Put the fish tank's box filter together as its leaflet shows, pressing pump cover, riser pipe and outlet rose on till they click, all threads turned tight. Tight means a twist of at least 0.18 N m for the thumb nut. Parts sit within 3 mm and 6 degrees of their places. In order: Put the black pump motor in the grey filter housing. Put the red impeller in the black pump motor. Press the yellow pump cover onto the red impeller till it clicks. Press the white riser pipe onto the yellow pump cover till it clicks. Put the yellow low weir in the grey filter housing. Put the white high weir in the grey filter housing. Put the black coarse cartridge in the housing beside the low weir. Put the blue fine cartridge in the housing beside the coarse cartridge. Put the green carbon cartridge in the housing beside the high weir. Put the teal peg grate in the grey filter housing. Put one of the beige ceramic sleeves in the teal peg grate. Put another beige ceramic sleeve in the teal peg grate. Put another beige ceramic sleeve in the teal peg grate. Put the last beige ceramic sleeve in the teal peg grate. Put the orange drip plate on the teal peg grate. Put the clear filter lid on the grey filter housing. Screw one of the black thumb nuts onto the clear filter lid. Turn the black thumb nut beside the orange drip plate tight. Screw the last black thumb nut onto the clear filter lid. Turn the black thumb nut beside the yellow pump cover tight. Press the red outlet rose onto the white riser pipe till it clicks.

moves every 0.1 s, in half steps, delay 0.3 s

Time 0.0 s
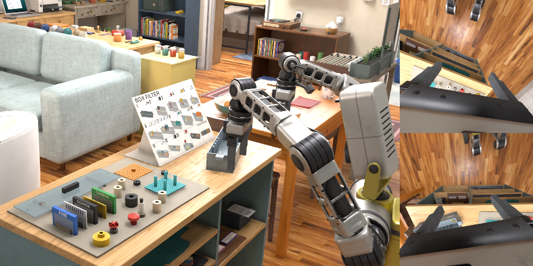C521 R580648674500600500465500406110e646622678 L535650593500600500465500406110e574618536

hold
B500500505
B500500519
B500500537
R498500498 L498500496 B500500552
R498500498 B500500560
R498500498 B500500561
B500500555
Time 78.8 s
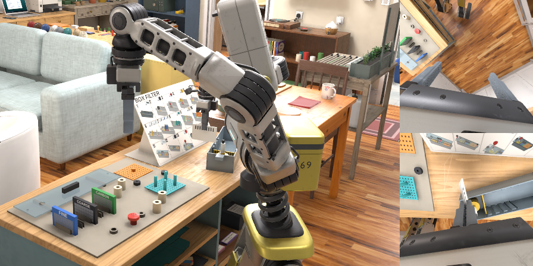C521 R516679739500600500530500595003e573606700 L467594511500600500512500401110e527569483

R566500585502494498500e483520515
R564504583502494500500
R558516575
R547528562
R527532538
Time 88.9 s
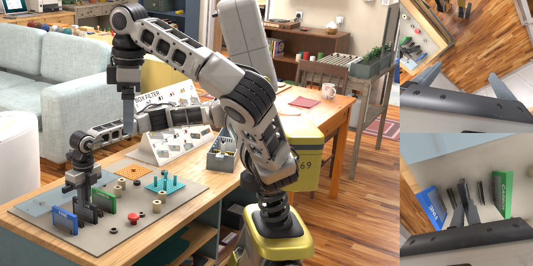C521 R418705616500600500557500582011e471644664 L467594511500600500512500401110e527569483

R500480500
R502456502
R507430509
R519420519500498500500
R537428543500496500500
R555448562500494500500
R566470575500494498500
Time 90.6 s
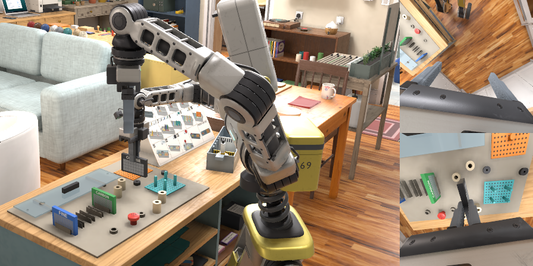C521 R453681655500600500548500588011e506631704 L467594511500600500512500401110e527569483

R572490580500494498500
R572492580500494500500e610464499
R570492580500494500500e605472490
R570490580500492500500e600474482
R570490582502492500500e594476475
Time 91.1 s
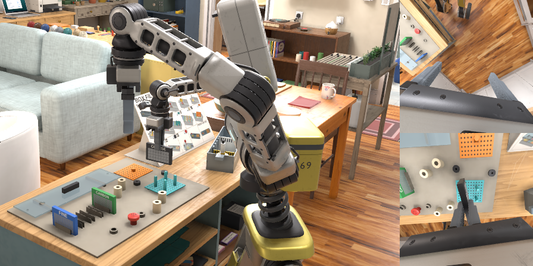C521 R474678680500600500541500591011e536620711 L467594511500600500512500401110e527569483

R572490582502494498500e584482472
R572490580500494498500
R570492580500494500500
R570492580500494500500
R572490580500492498500
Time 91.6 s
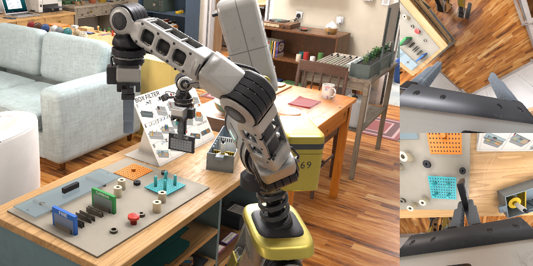C521 R494676702500600500535500593011e563613706 L467594511500600500512500401110e527569483

R572490582502492498500e542502473
R572490580502494500500
R570490580500494500500
R570490580500492500500
R570494580502492498500
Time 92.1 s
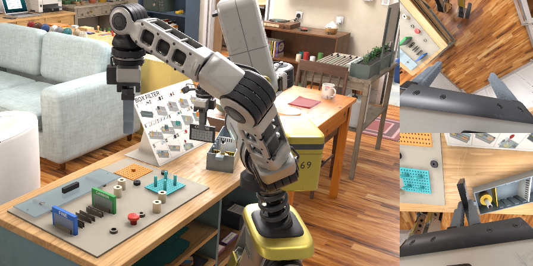C521 R513673724500600500529500596011e579611698 L467594511500600500512500401110e527569483

R570506578e506514498
R565524573502496500500
R546550554500498500500
R526566530
R509556513
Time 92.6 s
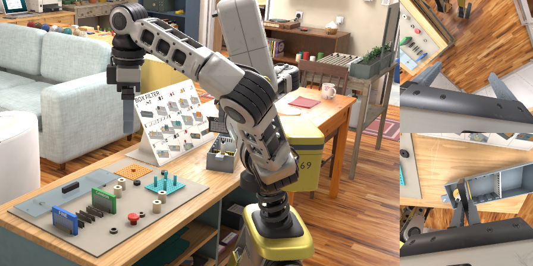C521 R532673745500600500524500597011e583612695 L467594511500600500512500401110e527569483

R502536502
R500518498
R498508500
R498502500
hold
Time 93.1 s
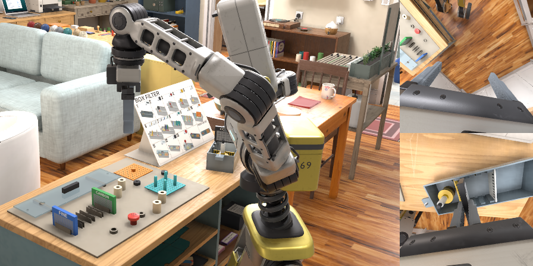C521 R538686751501600500524500597011e582617696 L467594511500600500512500401110e527569483

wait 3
R500502500
R500504500498500502500
R500506500
R500508500
R500510500
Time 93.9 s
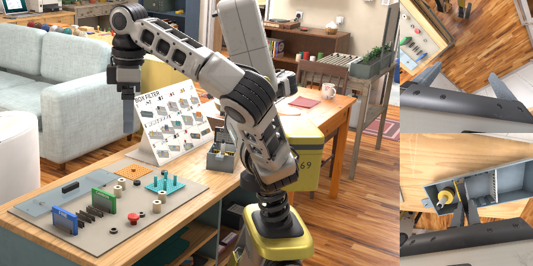C521 R537687751501600500524500597011e582618696 L467594511500600500512500401110e527569483

R500510500
R500506500
R500502500
hold
hold
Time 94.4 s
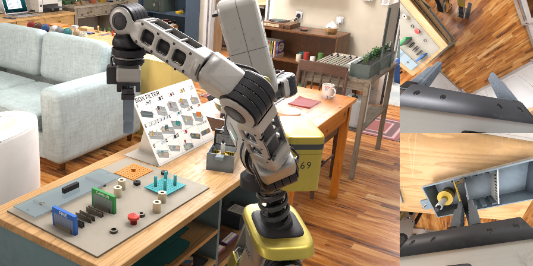C521 R537689751500600499524501597011e582619697 L467594511500600500512500401110e527569483

R500512500
R500524500e498516504
R500532500
R500536500
R500540500
R500540500
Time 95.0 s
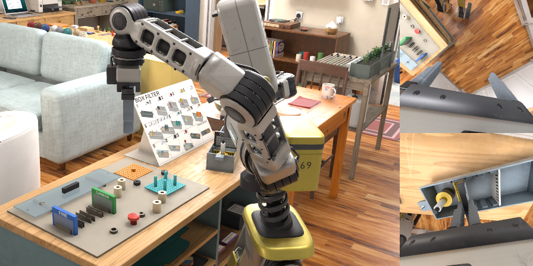C521 R538692751500600499524501597011e581620697 L467594511500600500512500401110e527569483

R500534500
R500528500
R500522500
R498514500
R500506500
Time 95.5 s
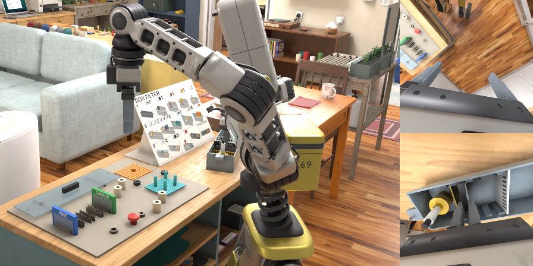C521 R537702751500600499524501597011e580624698 L467594511500600500512500401110e527568483

hold
hold
R500502500500500500510
R500502500500500500509
hold
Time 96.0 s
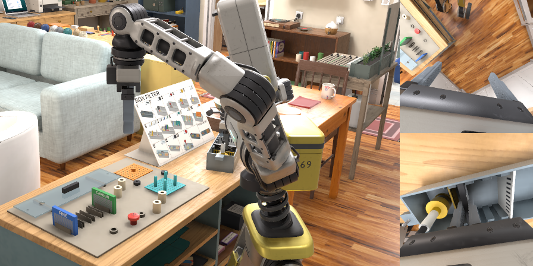C521 R537705751500600499524501597011e579625699 L467594511500600500512500401110e527568483

R500500500
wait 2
R500476500e508496495
R498448498e515488491
R491426489e513470489
R480420476e513464489
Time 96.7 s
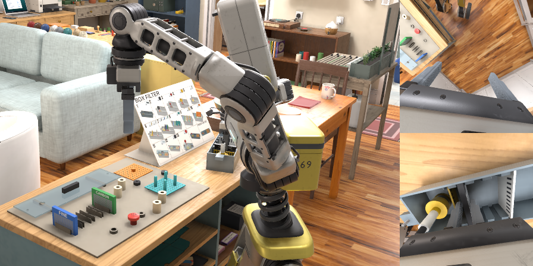C521 R537706751500600499524501597020e579625699 L467594511500600500512500401110e527568483

R460436453500502500500
R443462433500506500500
R434486423500506500500
R428498420498506500503
R428502420498506500500e483498513
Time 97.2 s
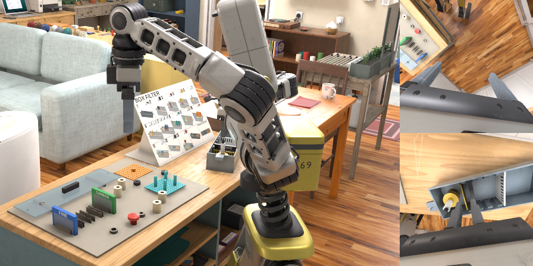C521 R533688746500600500524500597020e583619696 L467594511500600500512500401110e527569483

R430502420500506500500e477502516
R430504420500506502500e470502520
R430504418498506502500e464504523
R430502420498506500500e452504528
R430502420500506500500e446508530
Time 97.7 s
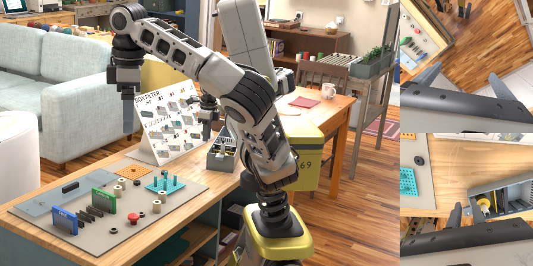C521 R514686724500600500530500595023e579616698 L467594511500600500512500401110e527569483

R430504420500506500500e435512531
R430504418498506500500
R430502418498506500500
R432502420500506500503
R430504420500506502500
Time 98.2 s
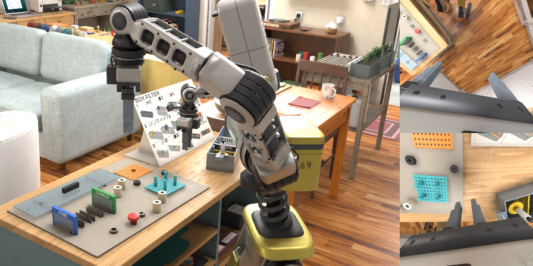C521 R495687702500600500535500594023e565618706 L467594511500600500512500401110e527569483

R430504420500506502500
R430502420500506500500
R430502420500506500500
R430502420500506500500
R432504420500506500500
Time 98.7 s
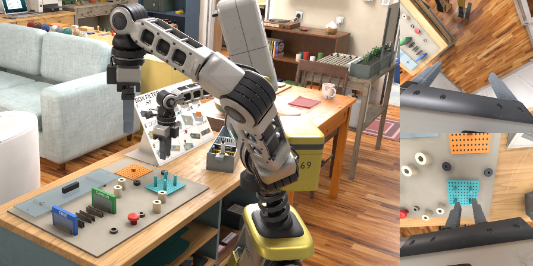C521 R476688680500600500540500592026e540622711 L467594511500600500512500401110e527569483

R430504420500506500500
R430502420500506502500e399514458
R430502420498506502500e407510453
R430502420498506500500e410506445
R430502418500506500500e415512437
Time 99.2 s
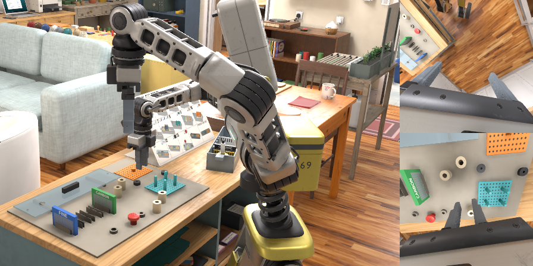C521 R457689658501600500545500589026e510628706 L467594511500600500512500401110e527569483

R430502420500506502500e421510432
R432504420500506502500
R430502420500506502500
R430502418500506500500
R430502420500506500500
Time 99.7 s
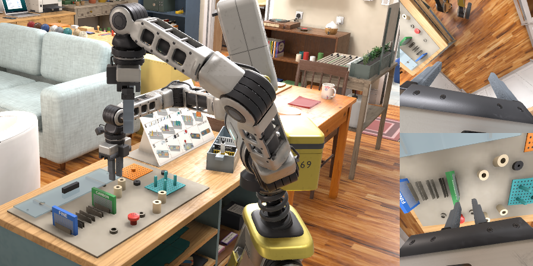C521 R439690638500600500550500587026e485631689 L467594511500600500512500401110e527569483

R430504420500504502500
R432506422500504502500
R435514427500504502500
R443522437500504502500
R461528459
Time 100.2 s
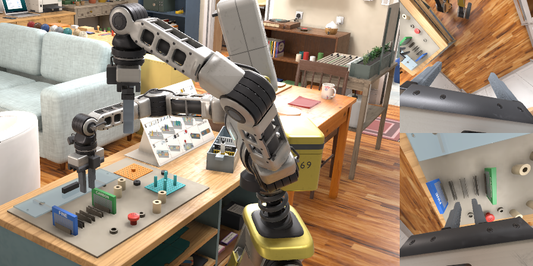C521 R421690616501600500555499583026e469632664 L467594511500600500512500401110e527569483

R479528480
R490522495
R496512500
hold
hold
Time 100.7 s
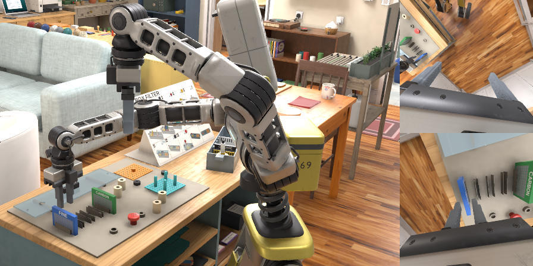C521 R407696599501600500558500582026e464635642 L467594511500600500512500401110e527569483

hold
hold
hold
R500512498
R500524498
R500528498
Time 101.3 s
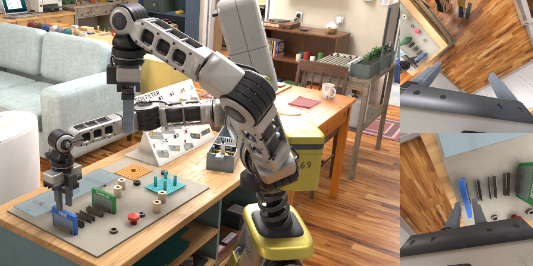C521 R406698599500600500557500582026e464635641 L467594511500600500512500401110e527569483

R498524500500498500500
R500520500
R500514500
hold
hold
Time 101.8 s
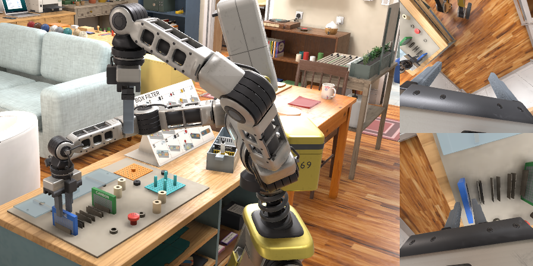C521 R406704599500600500557500582026e465638639 L467594511500600500512500401110e527569483

R500500500500500500474
hold
hold
hold
hold
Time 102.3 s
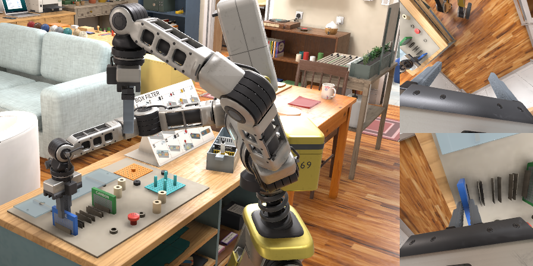C521 R406705599500600500557500582014e465639639 L467594511500600500512500401110e527569483

hold
R500478500
R502454502
R507428509
R518418521
R537428545500498500500
R555450566500496500500
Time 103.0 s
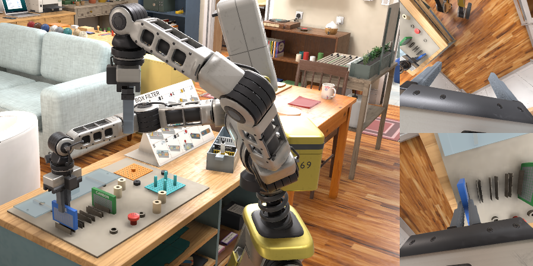C521 R406698599500600500557500582011e464636640 L467594511500600500512500401110e527569483

R566470579500494498500
R570486584500494498500
R572494584500494498500
R572494586500494498500
R572494586500494498500
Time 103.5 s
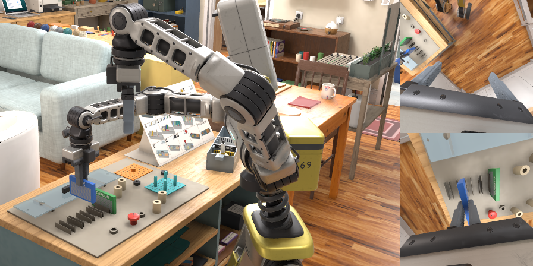C521 R419683614499600500554500584011e468629663 L467594511500600500512500401110e527569483

R572494584500494498500
R572494584500494498500
R572494586500494498500
R572494586500494498500
R572494586500494498500
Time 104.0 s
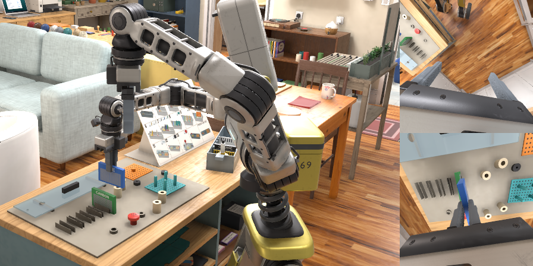C521 R438681637499600500549500587011e485629689 L467594511500600500512500401110e527569483

R572492584500494498500
R570492584500494498500
R570492584500494498500
R570492584500494500500
R570492584500494500500
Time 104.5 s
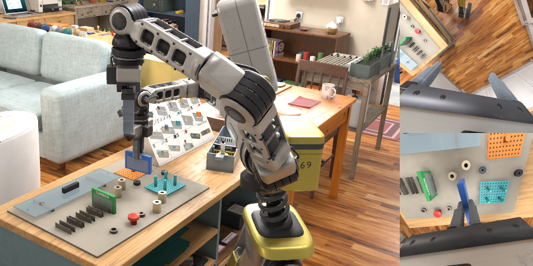C521 R458679661500600500544500590011e510626706 L467594511500600500512500401110e527569483

R570492584500494498500e610492505
R570492584502494498500e605500496
R570494584502494500500
R572494584500494500500
R572492584500494498500
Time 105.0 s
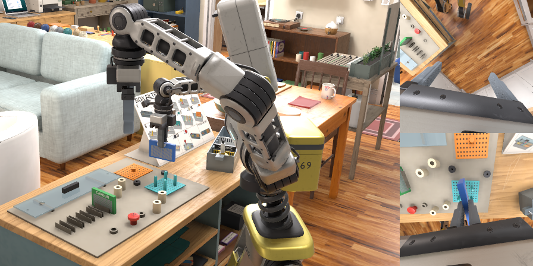C521 R477677684500600500539500592011e541622711 L467594511500600500512500401110e527569483

R570490584500494498500
R570492584500494500500
R570492584502494500500e560502471
R570492584502494500500e548508474
R570492584500494500500
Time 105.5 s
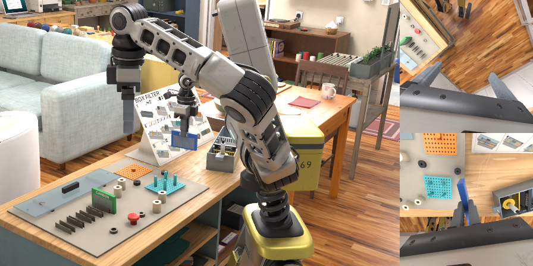C521 R496675707500600499534501594011e566621705 L467594511500600500512500401110e527569483

R570492584500494498500
R570492584502494498500
R570492584502494500500e515498489
R570492584502494500500e511504493
R570494584502494500500e500500500
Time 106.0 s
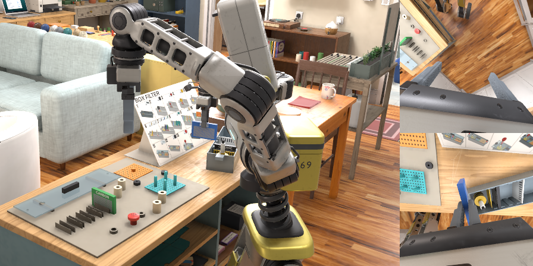C521 R513673728500600499529501596011e579621699 L467594511500600500512500401110e527569483

R568506583500494500500e491502507
R562522577e489510507
R544550556502498498500e487516511
R526568532e494524506
R509556515e494520504
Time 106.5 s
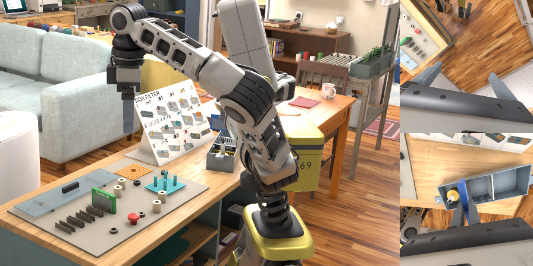C521 R534672753499600499523501597011e581621697 L467594511500600500512500401110e527569483

R502536504e496516504
R500518500
R500510500
R500504500
hold
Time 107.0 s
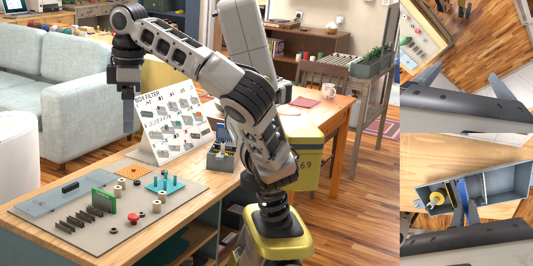C521 R539686759500600500523500597011e579626699 L467594511500600500512500401110e527569483

hold
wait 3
R500504500498500500500
R500508500
R498510500
R498508500
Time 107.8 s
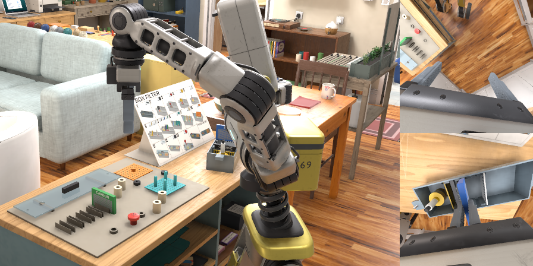C521 R539687759500600500523500597011e579626699 L467594511500600500512500401110e527569483

R500508500
R500506500
hold
hold
R500512500
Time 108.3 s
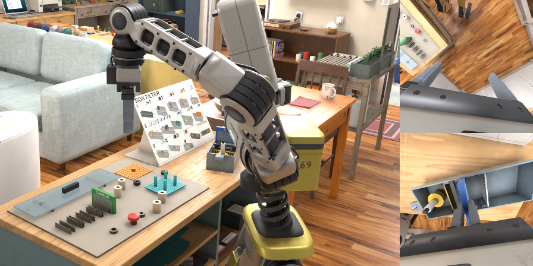C521 R539689759500600499523501597011e578627699 L467594511500600500512500401110e527569483

R500524500
R500534500
R500538500
R500538500
R500538500
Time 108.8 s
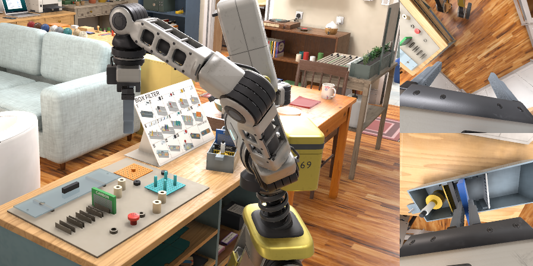C521 R539692759500600499523501597011e578628699 L467594511500600500512500401110e527569483

R500534500e498520498
R500530500
R500522500
R498512500
R500506500
